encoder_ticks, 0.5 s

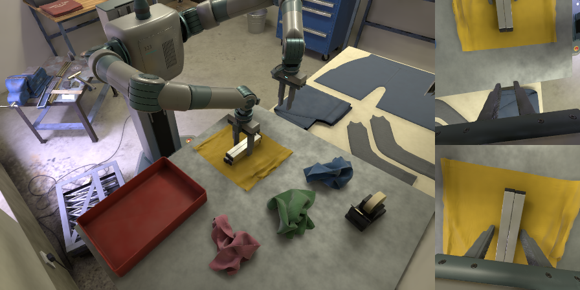R joints 103 10 -116 89 -76 67 -15, 619 4 22, 1 -1 -100, 100 -2 1, 64. L joints 116 37 -122 96 -71 73 -39, 638 246 117, 0 0 -100, -100 -1 0, 31. Torso joints 658. Base. Camera 1134 -585 887, -51 45 -73, 70 71 -5
3219,2164,730,3059,1178,2815,1872,64,3368,2469,659,3140,1244,2879,1603,31,658,0,0,2048

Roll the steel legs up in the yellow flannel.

3252,2187,755,3037,1213,2862,1823,52,3314,2389,671,2992,1269,2883,1521,29,659,0,0,2048
